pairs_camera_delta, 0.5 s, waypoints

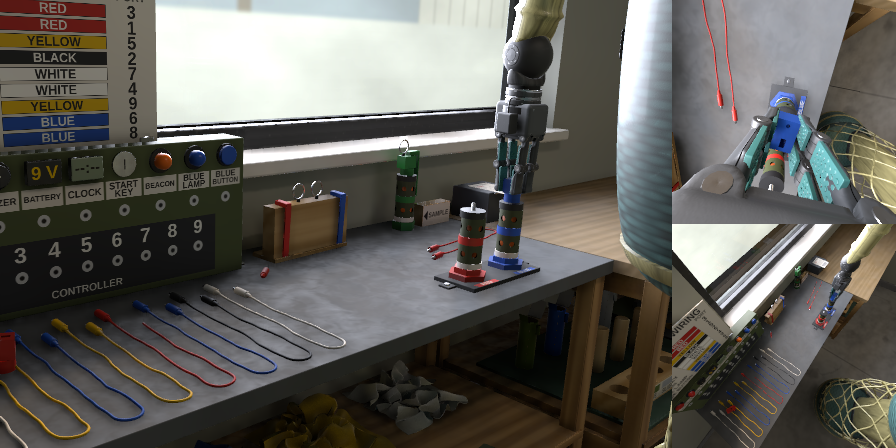R 331 -78 1403, -5 97 25, 61 23 -76, 23. Base. Camera 423, 5 -97 -24

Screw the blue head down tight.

position x=+0 y=-1 z=+0 rotation rx=+0.0 ry=-0.4 rz=-0.1 grip=+35 | base forward=+0 left=+0 turn_left=+0.0
